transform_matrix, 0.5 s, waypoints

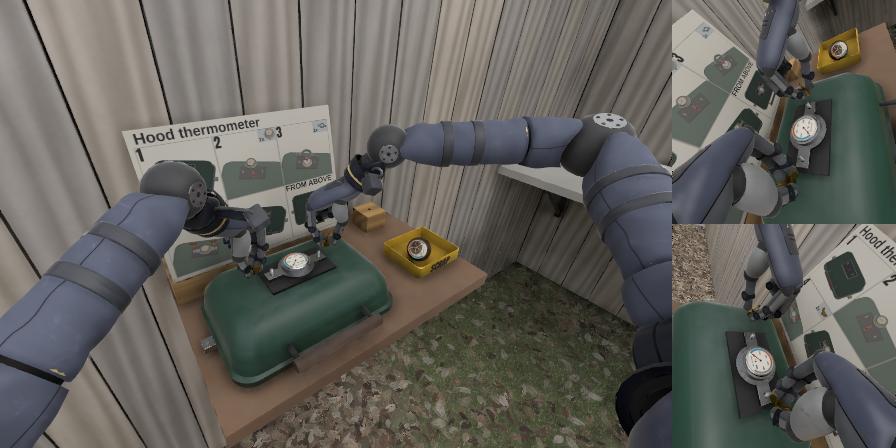R 586 -207 117, 1 -1 -100, 78 62 0, 6, tips 15 34 124, 24 56 126, 6 55 125, -10 42 57, -22 41 52. L 606 -50 118, 1 0 -100, -47 88 -1, 6, tips 15 -34 124, 24 -55 126, 6 -55 126, -10 -42 57, -22 -42 52. Camera 181 141 486, 62 -58 -53, -67 -74 2
right matrix: -0.624 0.782 0.007 0.586 0.782 0.624 -0.005 -0.207 -0.009 0.002 -1.000 0.117; gripper: 0.006; thumb: 0.015 0.034 0.124; index: 0.024 0.056 0.126; middle: 0.006 0.055 0.125; ring: -0.010 0.042 0.057; little: -0.022 0.041 0.052
left matrix: -0.881 -0.473 0.007 0.606 -0.473 0.881 -0.003 -0.050 -0.005 -0.006 -1.000 0.118; gripper: 0.006; thumb: 0.015 -0.034 0.124; index: 0.024 -0.055 0.126; middle: 0.006 -0.055 0.126; ring: -0.010 -0.042 0.057; little: -0.022 -0.042 0.052

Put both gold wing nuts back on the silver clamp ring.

right matrix: -0.556 0.831 0.004 0.589 0.831 0.556 -0.006 -0.190 -0.007 0.000 -1.000 0.111; gripper: 0.000; thumb: 0.016 0.042 0.121; index: 0.023 0.052 0.124; middle: 0.006 0.051 0.124; ring: -0.009 0.041 0.058; little: -0.021 0.040 0.052
left matrix: -0.751 -0.661 0.005 0.603 -0.661 0.751 0.001 -0.087 -0.004 -0.003 -1.000 0.112; gripper: 0.000; thumb: 0.016 -0.042 0.122; index: 0.023 -0.052 0.124; middle: 0.006 -0.050 0.124; ring: -0.011 -0.042 0.057; little: -0.021 -0.042 0.052
